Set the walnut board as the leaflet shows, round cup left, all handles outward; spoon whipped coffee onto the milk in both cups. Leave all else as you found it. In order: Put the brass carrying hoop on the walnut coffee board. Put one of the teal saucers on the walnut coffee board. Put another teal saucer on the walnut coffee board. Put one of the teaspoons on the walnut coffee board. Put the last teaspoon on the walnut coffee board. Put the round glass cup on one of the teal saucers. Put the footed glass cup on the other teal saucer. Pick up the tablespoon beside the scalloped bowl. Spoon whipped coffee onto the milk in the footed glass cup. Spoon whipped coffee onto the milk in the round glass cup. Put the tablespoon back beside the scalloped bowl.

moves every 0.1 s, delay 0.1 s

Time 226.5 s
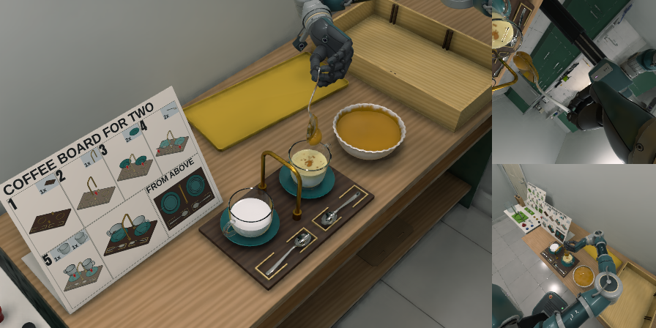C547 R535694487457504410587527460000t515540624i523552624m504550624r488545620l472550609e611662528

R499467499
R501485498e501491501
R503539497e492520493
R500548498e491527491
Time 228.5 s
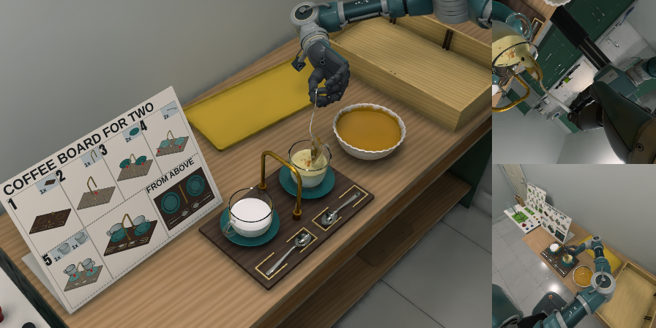C547 R535707487458504410588527460000t515540624i519553625m505550624r488544619l472550609e609669526

hold
hold
Rt498521491m501493496
hold
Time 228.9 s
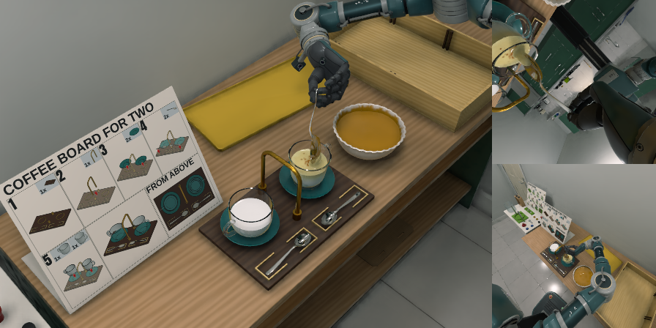C547 R535707487458504410588527460000t515540624i520553625m504550624r488544620l472550609e609669526

hold
hold
hold
hold
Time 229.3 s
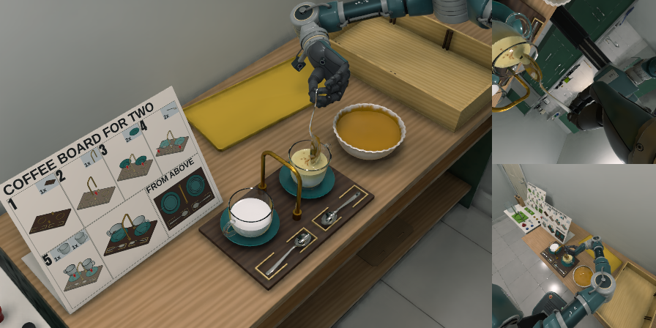C547 R535707487458504410588527460000t515540624i520553625m505550624r488544620l472550609e609669526

hold
hold
hold
hold
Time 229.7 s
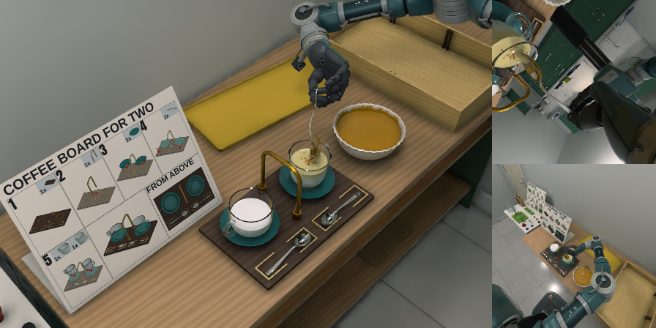C547 R535707487458504410588527460000t515540624i520553625m505550624r488544620l472550609e609669526

hold
hold
hold
hold
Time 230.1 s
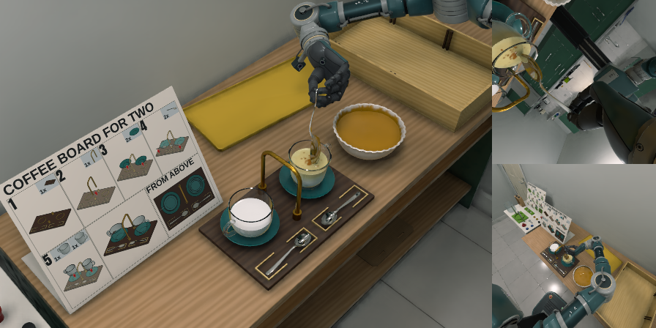C547 R535707487458504410588527460000t515540624i520553625m505550624r488544620l472550609e609669526

hold
hold
hold
hold
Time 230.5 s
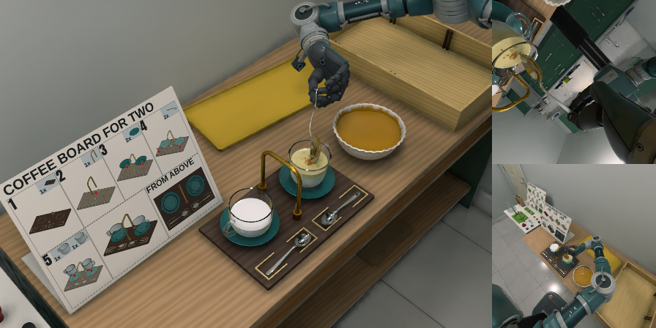C547 R535707487458504410588527460000t515540624i520553625m505550624r488544620l472550609e609669526

R504498496502500504500
R509497493504500507500
R515495491507500511500
R518494489508500514500
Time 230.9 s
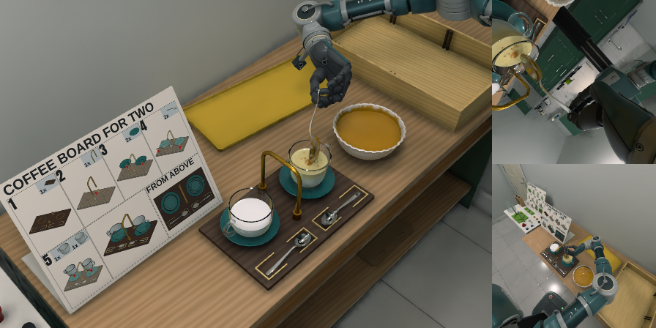C547 R536706486457504410586532461000t515540624i520553625m505550624r488544620l472550609e611667528

R519493488509500516500t499521491r500499499
R520495488510500517500
R519496488510500517500
R519497488510500517500e528487510
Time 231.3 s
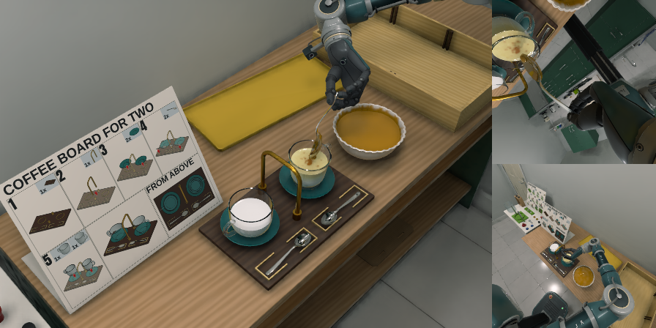C547 R543704482456506410577554466000t515540624i520553625m505550624r488544619l472550609e624661535

R518498488510500516500
R519499489510500516500
R523502493510500516500
R529504501510500516500
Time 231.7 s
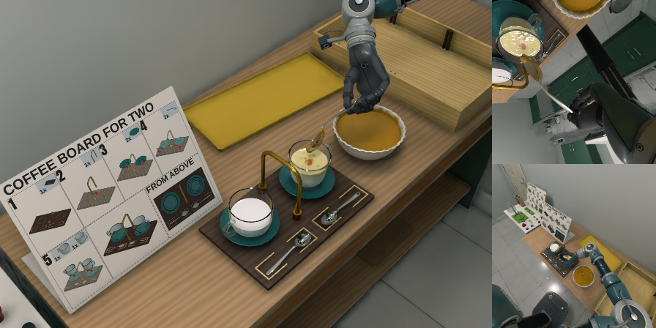C547 R551704478455508411561575475000t515540624i520553625m505550624r488544619l472550609e636657538

R537508512509500514500
R543512521507500511500
R545515525506500509500e556504498
R545516525505500508500e555504495
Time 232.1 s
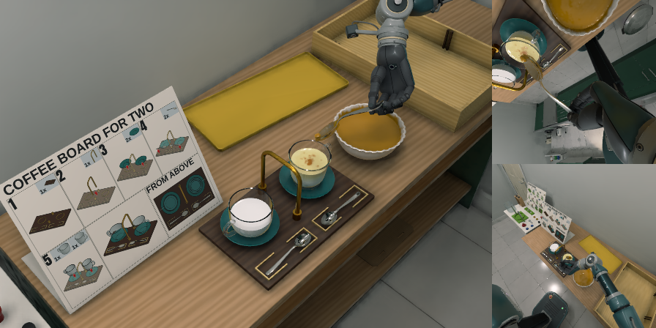C547 R565707482453509412544588485000t515540624i520554625m505550624r488544619l472550609e656657540

R544516525504500507500e551505492
R544518525504499505500
R543519525503499504500
R542520524502500503500r500500501
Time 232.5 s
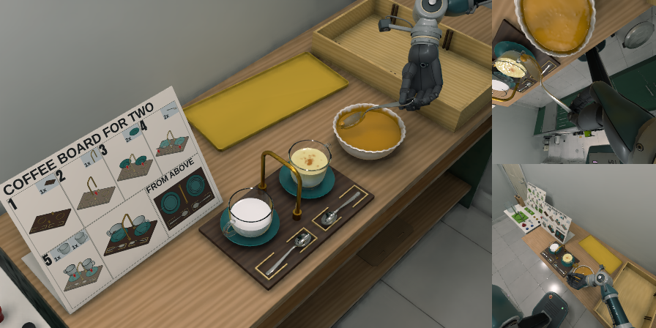C547 R584714494452510413535593491000t515540624i520554625m505550624r488544619l472550609e678659537

R537523522501500502500
R529526517501500501500
R516530509501500501500r500502501
R505532502502500502500
